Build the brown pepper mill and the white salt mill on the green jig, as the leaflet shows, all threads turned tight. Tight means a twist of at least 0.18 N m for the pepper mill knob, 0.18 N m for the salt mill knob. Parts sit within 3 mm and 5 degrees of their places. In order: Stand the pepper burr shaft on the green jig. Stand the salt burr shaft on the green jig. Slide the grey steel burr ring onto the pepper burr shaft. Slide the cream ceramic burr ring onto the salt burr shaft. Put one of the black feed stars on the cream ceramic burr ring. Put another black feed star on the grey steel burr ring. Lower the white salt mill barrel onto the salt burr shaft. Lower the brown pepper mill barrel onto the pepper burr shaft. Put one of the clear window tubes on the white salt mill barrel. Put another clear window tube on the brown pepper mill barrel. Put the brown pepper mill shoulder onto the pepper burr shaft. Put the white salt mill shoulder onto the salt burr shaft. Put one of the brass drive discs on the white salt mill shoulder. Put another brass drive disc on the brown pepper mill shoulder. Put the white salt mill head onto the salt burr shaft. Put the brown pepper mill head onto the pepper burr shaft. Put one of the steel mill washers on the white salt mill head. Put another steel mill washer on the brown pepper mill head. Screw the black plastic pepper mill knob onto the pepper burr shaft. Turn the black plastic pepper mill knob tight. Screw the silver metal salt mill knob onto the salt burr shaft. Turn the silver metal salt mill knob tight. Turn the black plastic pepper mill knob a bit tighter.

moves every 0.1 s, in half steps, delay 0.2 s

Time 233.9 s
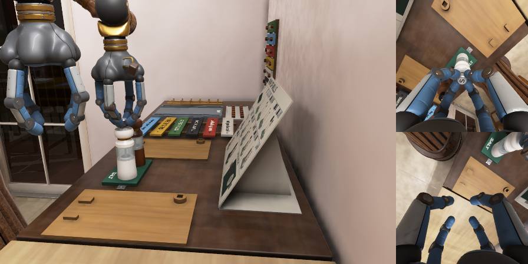C517 R430534390500600500594500465060t500460679i540500679m500540679r460500679e353469320 L449548446500600500480500402020t500520678i519500679m500481678r481500678e423478547

L499500503500604500500e535446503
L497500502500604500500
L497500502500602500500e532448498
L497500502499600503500
L499500503499600503500e527452494
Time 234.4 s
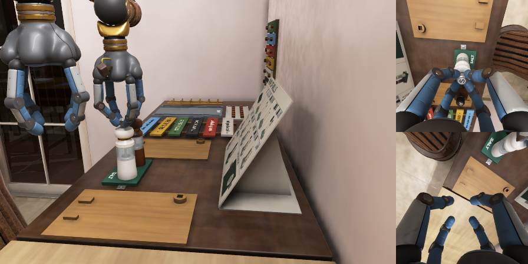C517 R430534390500600500594500465060t500460679i540500679m500540679r460500679e353468320 L449548446501600500420501440019t500520678i519500678m499481678r481500678e430467548

L499500503500600500500
L497500502500600500500e522456490
L497500502500598500500m502521488r521499488
L499500503500598500500e518460488
L498500504501600502500
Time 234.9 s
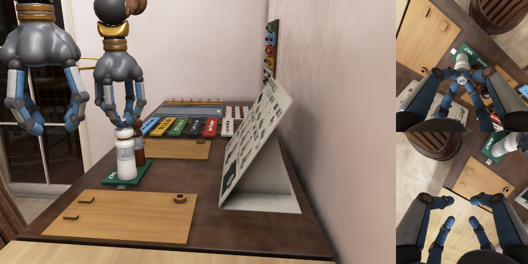C517 R430534390500600500594500465060t500460679i540500679m500540679r460500679e352468320 L448548446501600500405501531019t500520678i519500678m499481678r481500678e438454547

L499500503501600502500e516462485
L498500501500598500500
L498500501500598500500e513466484
L498500504500598500500
L498500504500598500500e511468483
